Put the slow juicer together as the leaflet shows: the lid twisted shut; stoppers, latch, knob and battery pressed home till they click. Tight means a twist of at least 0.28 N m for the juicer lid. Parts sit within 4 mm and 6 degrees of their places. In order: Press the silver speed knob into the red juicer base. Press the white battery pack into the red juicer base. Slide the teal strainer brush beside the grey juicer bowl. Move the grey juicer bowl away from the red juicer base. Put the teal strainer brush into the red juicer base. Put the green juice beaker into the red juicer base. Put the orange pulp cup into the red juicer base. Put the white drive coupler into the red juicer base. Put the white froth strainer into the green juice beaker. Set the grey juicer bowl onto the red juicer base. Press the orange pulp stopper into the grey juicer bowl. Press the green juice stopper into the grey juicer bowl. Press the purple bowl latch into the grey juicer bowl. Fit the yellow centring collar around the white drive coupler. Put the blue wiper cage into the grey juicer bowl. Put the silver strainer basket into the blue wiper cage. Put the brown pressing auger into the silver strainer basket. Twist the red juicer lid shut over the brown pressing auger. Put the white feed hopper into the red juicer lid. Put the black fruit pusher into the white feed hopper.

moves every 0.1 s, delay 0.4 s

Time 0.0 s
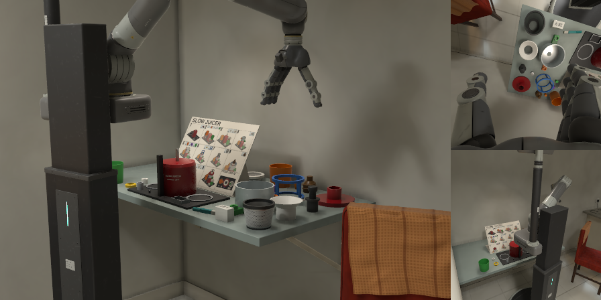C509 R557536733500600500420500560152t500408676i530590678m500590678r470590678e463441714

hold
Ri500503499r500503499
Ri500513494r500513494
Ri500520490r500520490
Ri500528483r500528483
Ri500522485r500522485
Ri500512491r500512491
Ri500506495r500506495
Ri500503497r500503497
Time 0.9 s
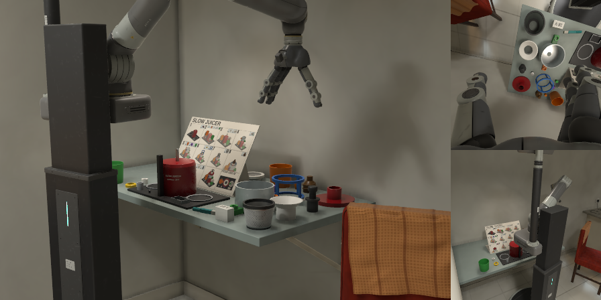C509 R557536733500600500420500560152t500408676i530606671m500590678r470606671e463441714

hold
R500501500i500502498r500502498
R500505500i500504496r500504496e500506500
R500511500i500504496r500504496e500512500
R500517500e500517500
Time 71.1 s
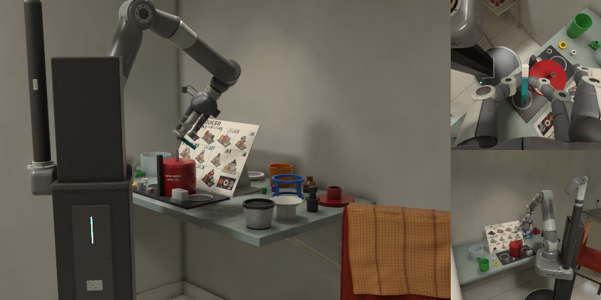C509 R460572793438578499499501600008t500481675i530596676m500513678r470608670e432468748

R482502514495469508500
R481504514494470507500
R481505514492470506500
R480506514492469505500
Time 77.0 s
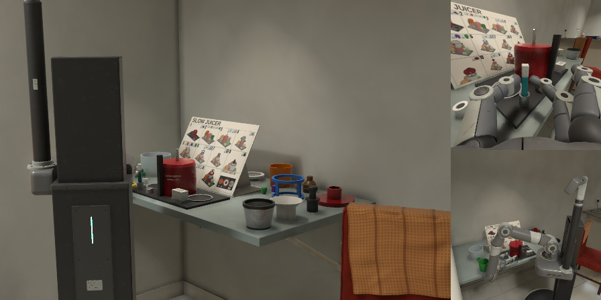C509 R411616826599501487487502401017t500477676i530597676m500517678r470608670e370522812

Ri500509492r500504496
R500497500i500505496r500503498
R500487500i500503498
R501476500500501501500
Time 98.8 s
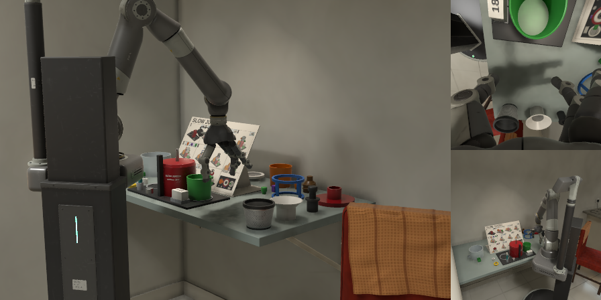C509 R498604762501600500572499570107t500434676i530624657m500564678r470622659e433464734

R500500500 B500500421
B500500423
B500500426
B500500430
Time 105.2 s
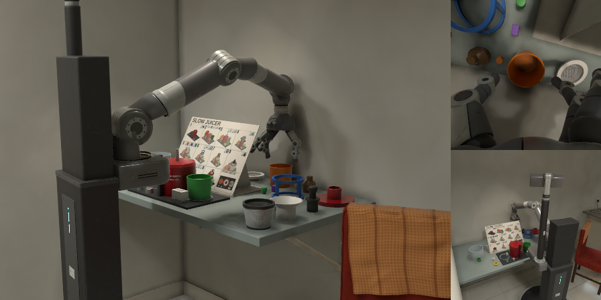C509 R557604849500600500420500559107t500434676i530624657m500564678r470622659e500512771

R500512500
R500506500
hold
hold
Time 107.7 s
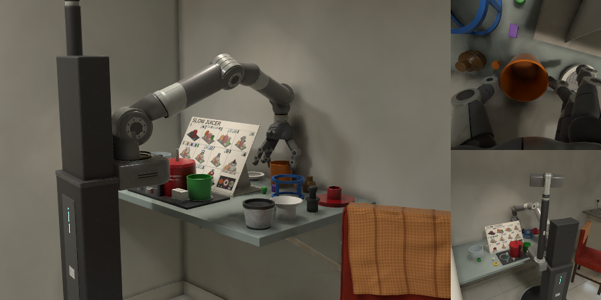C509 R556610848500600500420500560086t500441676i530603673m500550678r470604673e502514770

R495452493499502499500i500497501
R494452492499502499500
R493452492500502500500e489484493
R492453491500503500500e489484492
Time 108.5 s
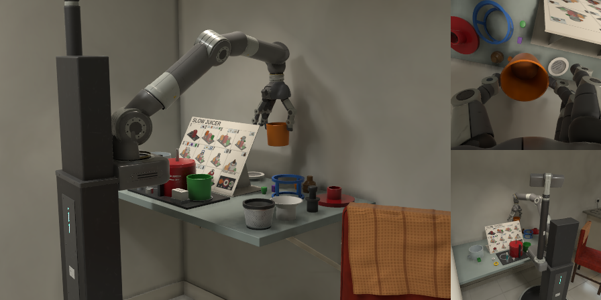C509 R552569842502600501422501563086t500441676i530595676m500550678r470602674e491494763

R462479484499508501500
R457491485499510501500
R454501486500510501500
R454508489500510502500
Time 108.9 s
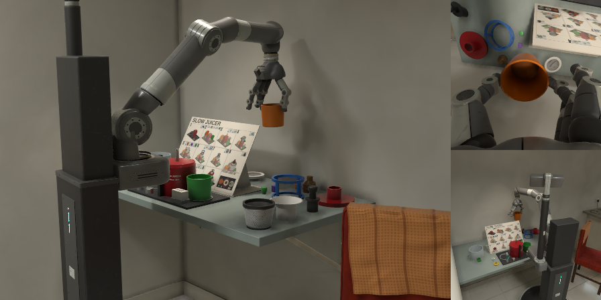C509 R545549837503600500427502569086t500441676i530595676m500550678r470602674e483484759

R454511491500511502500
R454514495500511502500
R454515497500511501500
R455516499500511501500
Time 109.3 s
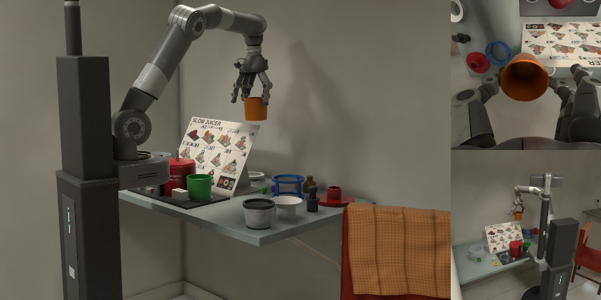C509 R527545830502600500438502578086t500441676i530595676m500550678r470602674e469472749

R455517502500510501500
R456518505500510501500
R456517507501511501500
R456517510501511502500
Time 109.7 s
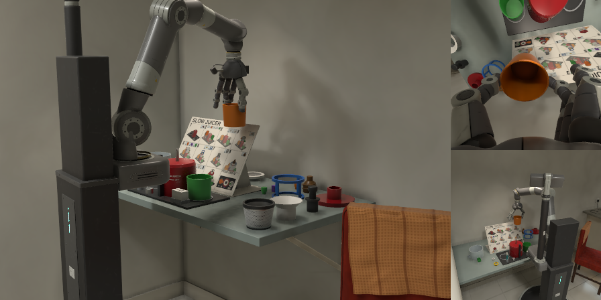C509 R507551827501600500452501588086t500441676i530595676m500550678r470602674e455465744

R457517512501511502500
R458518514501511501500
R458517515501511501500
R458517516501512501500
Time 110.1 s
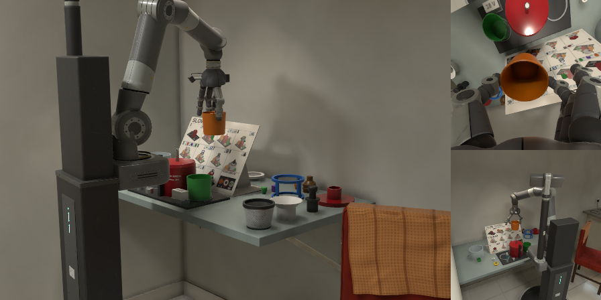C509 R487559828500600500467500595086t500441676i530595676m500550678r470602674e445462743

R459519517501512501500
R460522517501511501500
R462523516502511501500e509505515
R465528512501511501500e509506516
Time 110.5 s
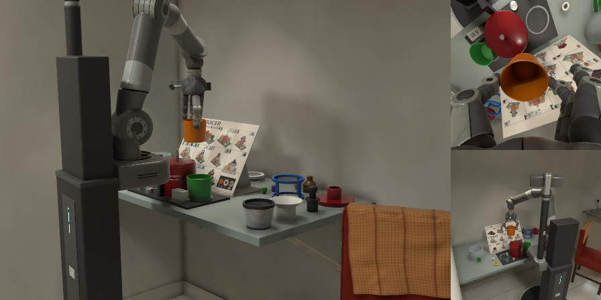C509 R468567834498600501484499599086t500441676i530595676m500550678r470602674e442462745

R469533508501511500500e507507519
R473538502500511500500
R477541496499511499500
R482543492499510499500
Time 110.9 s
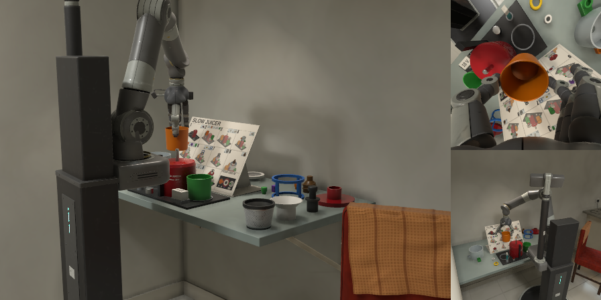C509 R450576841498600502502498600086t500441676i530595676m500550678r470602674e445464751

R484541491499508500500
R489533491500506500500
R493524493500505499500
R496512496
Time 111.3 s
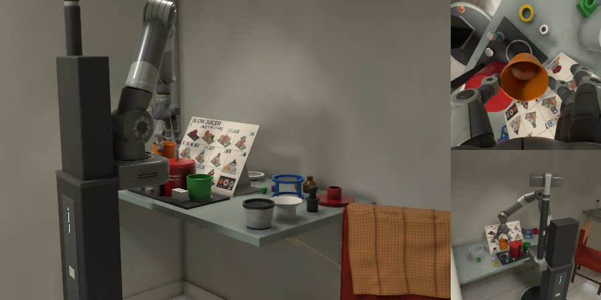C509 R437593842499600502520499598086t500441676i530595676m500550678r470602674e447467761

hold
hold
hold
hold
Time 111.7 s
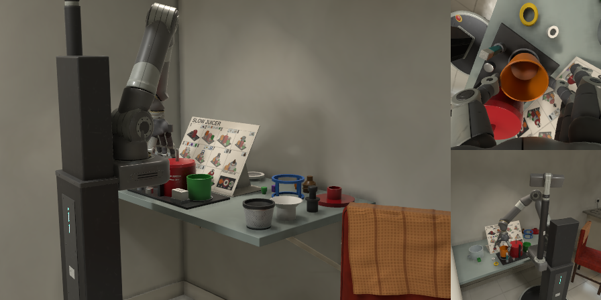C509 R432608839500600500530500595086t500441676i530595676m500550678r470602674e448471769

R501504500
R501508500
R500508500
R500505500
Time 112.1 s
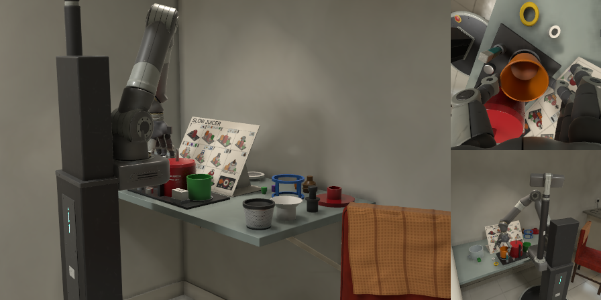C509 R432609839501600500530499595086t500441676i530595676m500550678r470602674e448471769

R500504500
R500505500
R500504500
hold
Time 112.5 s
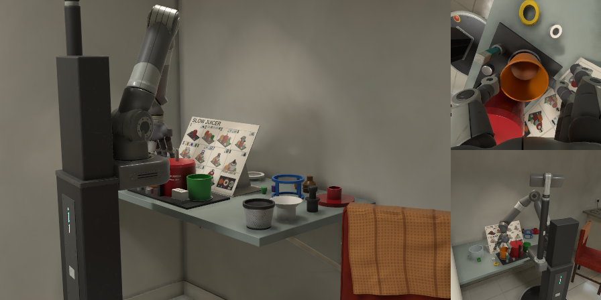C509 R432612839500600500530500595086t500441676i530595676m500550678r470602674e449472771

hold
R500501499t500504500m500493500r500503498
Rt500499500m500499500r500501500
Rt500498500m500501500
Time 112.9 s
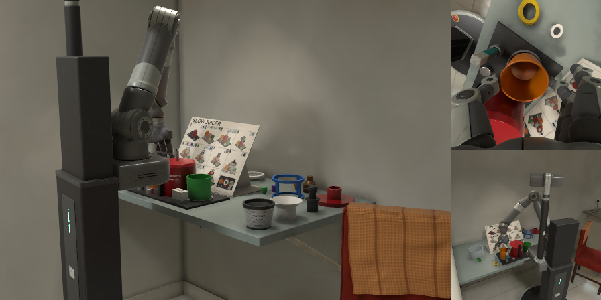C509 R432613839500600500530500595085t500442676i530595676m500550678r470602674e449473772

Rt500497500m500502500
Rt500496500m500503500
Rt500492500i500508496m500511500r500507496
Ri500517491r500513491
Rt500497500i500517490r500511492
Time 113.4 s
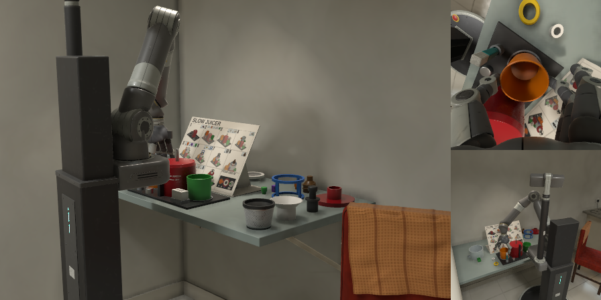C509 R432614839501600501530499595088t500440676i530595676m500552678r470601674e449473772

Ri500516489r500510492
Ri500514489r500512491
Ri500511491r500510492
Rr500507494
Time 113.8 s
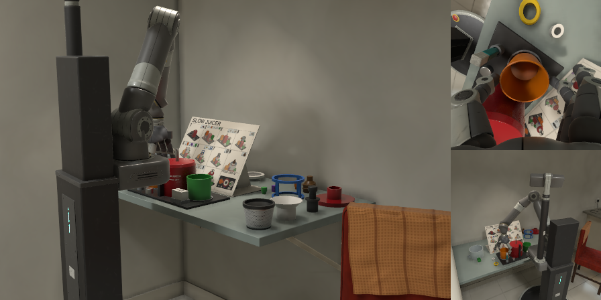C509 R432614839501600500530499595103t500434676i530603673m500561678r470608671e449473772

Ri500504497
R500494500
R500483501r500501499
R498473503500494500500
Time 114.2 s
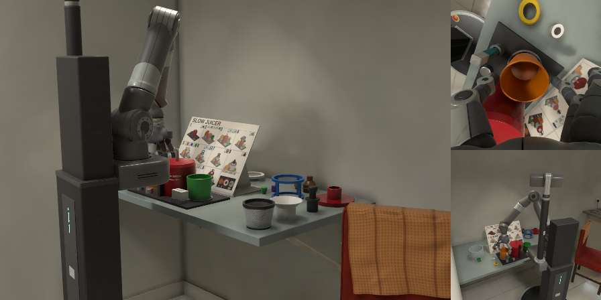C509 R432614839500600500530499595106t500433676i530619661m500563678r470620661e449473772

R495466507500486500500
R492470511499479500500t500508500m500492500
R490484513499473500500t500512500m500488500
R489495515499470500500m500488500
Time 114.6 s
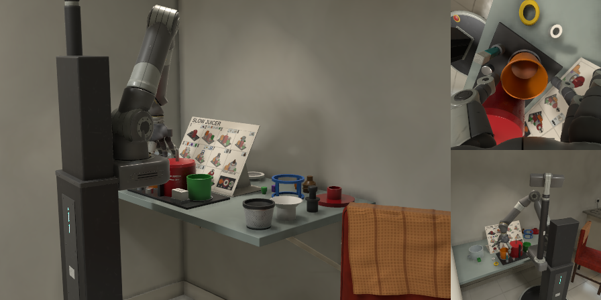C509 R432610839501600500530499595106t500434676i530625656m500563678r470624657e448472770

R488499516500470500500t500508500m500488500
R488499516500471500500m500488500
R489500515500471500500t500505500m500488500
R489500515500470501500t500506500m500488500e512512515
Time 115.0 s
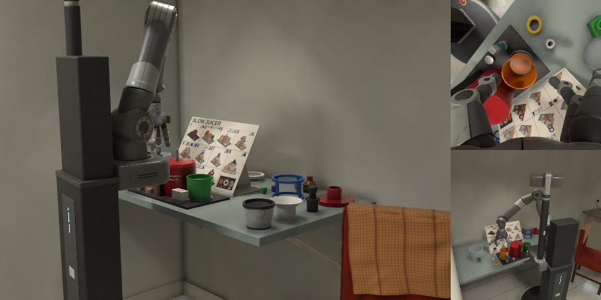C509 R429599843501600500500500600094t500439676i530625657m500557678r470624657e448470766

R489500515500470500500t500511500m500488500
R489500515500471500500t500511500m500495500
R488500515500471500500t500512500m500495500
R489506515500471500500t500512500
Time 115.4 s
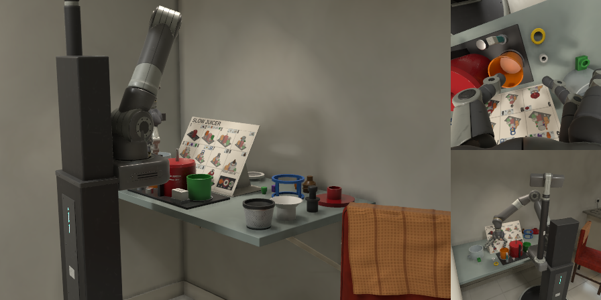C509 R423598850500600500455500589073t500447676i530625657m500543678r470624657e451474773

R489517514500471500500t500502499i500498501m500493499r500499501
R491530512500477500500t500503500i500499500m500499500r500501500
R495539507501487500500t500503499m500498499r500500501
R498538502501495500500t500505500i500502499m500502500
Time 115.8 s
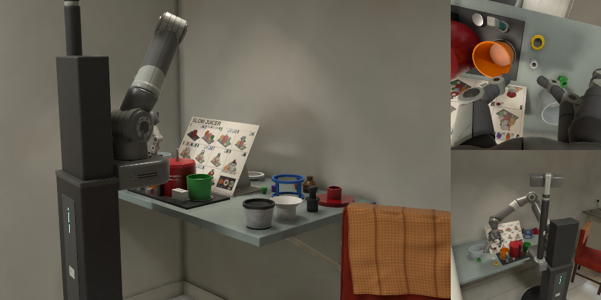C509 R418598857500600499420500560052t500458676i530625657m500533678r470624657e454479780

R500530500i500501500r500499500
R500518499t500502500
R500507499i500499501r500501499
hold
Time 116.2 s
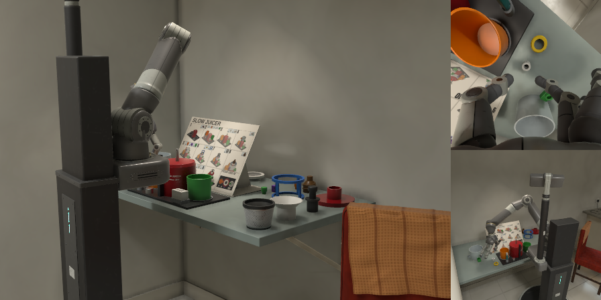C509 R414610862500600499404501530043t500463676i530623657m500529678r470625656e456488790

hold
hold
R500508500
R500517500
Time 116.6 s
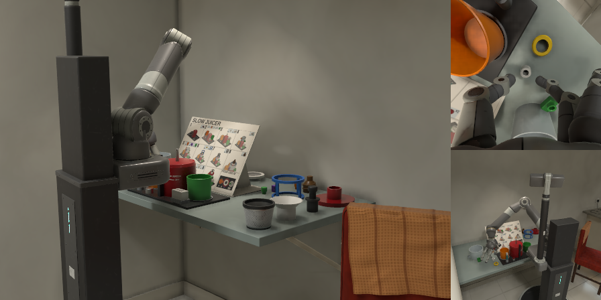C509 R414619862500600499404501529040t500467676i530625657m500530678r470624657e456492794

R500519500500499501500e505512508
R500517500e505511507
R500513500e502507505
R500510500e500505504
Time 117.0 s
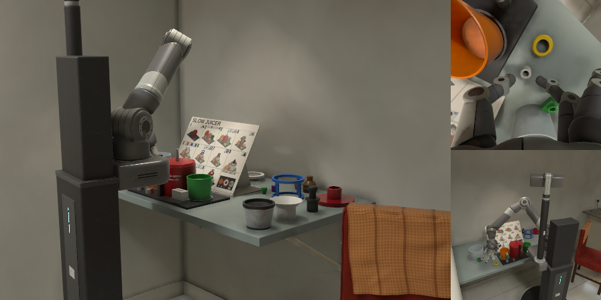C509 R414622862500600500404500529040t500467676i530625657m500530678r470625657e456493795

R500505499e500502502
hold
R500500500
Rt500504500m500496500
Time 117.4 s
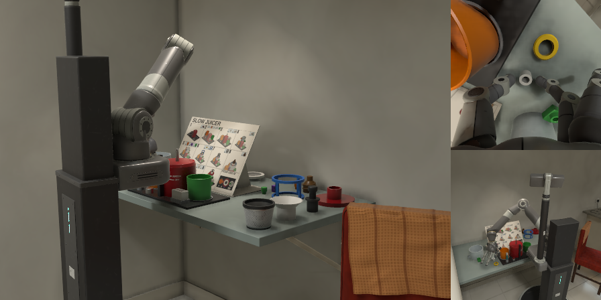C509 R414629862500600500404500528040t500467676i530625657m500530678r470625657e458497798

Rt500512500m500489500
Rt500512500m500489500
Rm500493500
Rt500503499i500499501m500495499r500498502
Rt500506497i500496504m500488495r500494505
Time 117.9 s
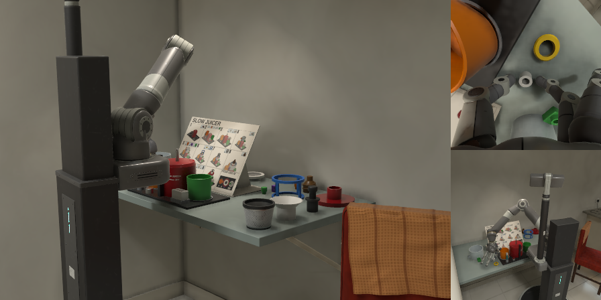C509 R414630862500600500404500528039t500467676i530625657m500530678r470625657e458498799

Rt500510496i500492507m500482493r500493506
Rt500510496i500491507r500492506
Rt500511496i500492507m500483494r500492506
Ri500492506r500492506
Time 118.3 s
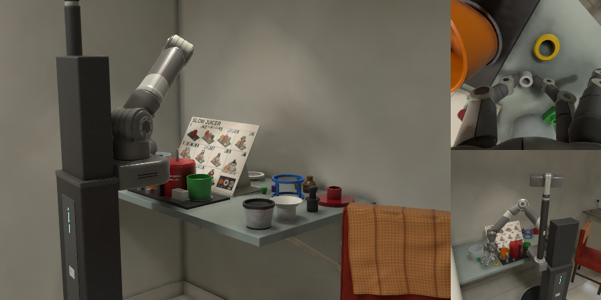C509 R414630862500600500404500528023t500476676i530625657m500523679r470624657e458498799

Ri500492505r500492505
Ri500492505r500492505
Ri500494504r500492505
R500497500i500493504r500492505
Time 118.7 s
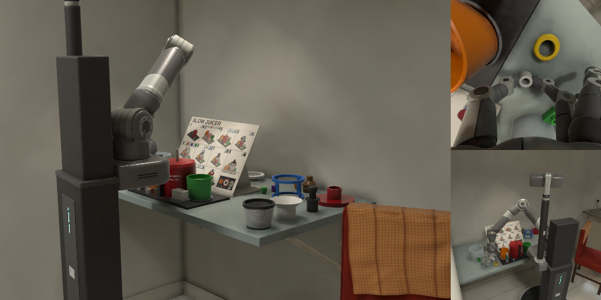C509 R414630862500600500404500528021t500476675i530615665m500521677r470615664e458498799

R500487500r500492504
R500475500i500497501r500493504
R501462499i500497501r500494503
R503453497i500497501
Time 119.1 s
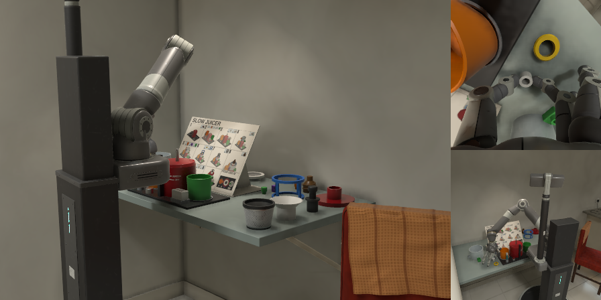C509 R414630862500600500404500528021t500476675i530606671m500521677r470606671e458498799

R508450490i500495502
R514453482500501500500
R521462474e506474459
R527470467e507475456
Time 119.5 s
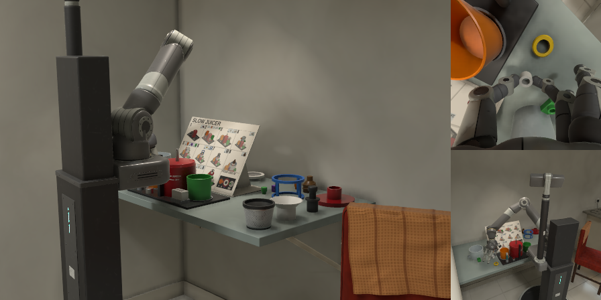C509 R414619862500600500404500528021t500476675i530600674m500521677r470597675e457492794

R531476462
R531478461499501501500
R530480462e486477452
R530482464e468476455
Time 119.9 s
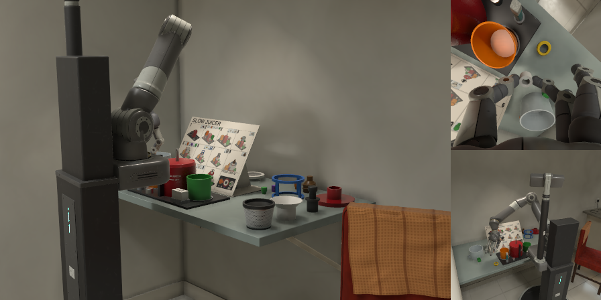C509 R420599854500600501404499528021t500476675i530596676m500521677r470595676e458480778

R528482465e456478460
R527482466499501500500e453482465
R527483467
R526485468
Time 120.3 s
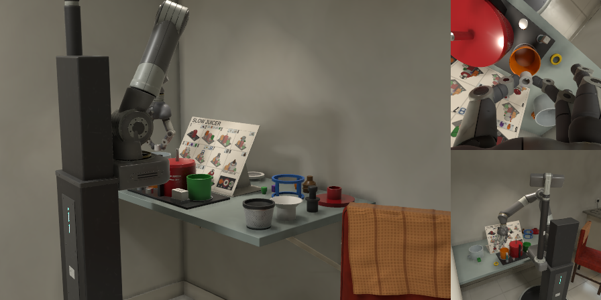C509 R434589838499600501404498529021t500476675i530596676m500521677r470595676e456468756

R524487470
R517498478
R510509487
R506509494
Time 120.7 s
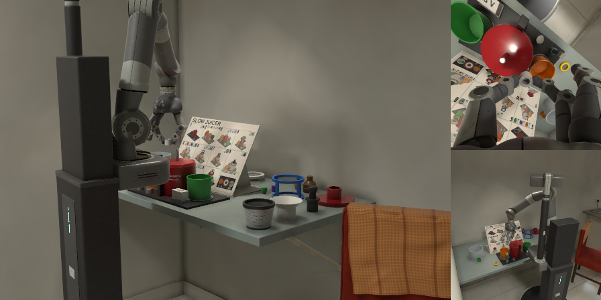C509 R446581823498600501405498530021t500476675i530596676m500521677r470595676e435460739

hold
hold
R500500500
R501501500
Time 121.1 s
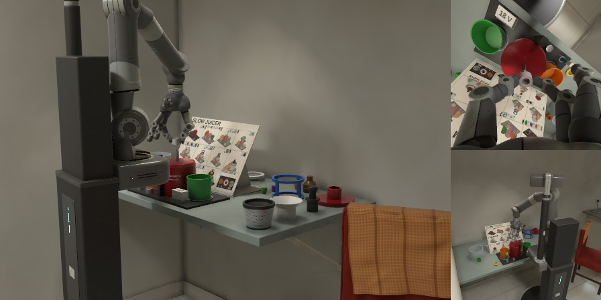C509 R453580814498600501405498530021t500476675i530596676m500521677r470595676e421459736

R500505500500500501500
R500510500
R501512500
R500513500
